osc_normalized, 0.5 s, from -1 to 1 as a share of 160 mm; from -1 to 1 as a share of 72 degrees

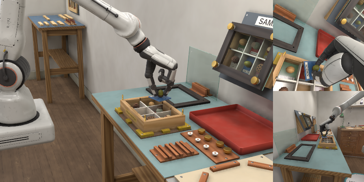R 594 -155 114, -1 -2 -100, 96 -27 0, 6, tips 22 47 176, 22 85 177, 10 64 89, -15 60 80, -31 59 72. Base. Camera 19 -1267 555, 37 87 -33, 92 -39 1

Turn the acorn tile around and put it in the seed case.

[-0.119, -0.002, 0.003, 0.000, 0.002, 0.258, 1.00, 0.000, 0.000, 0.000, 0.000, 0.000, 0.000, 0.000, 0.000, 0.000, 0.000, 0.000, 0.000, 0.000, 0.000, 0.000, 0.000, 0.000, 0.000]
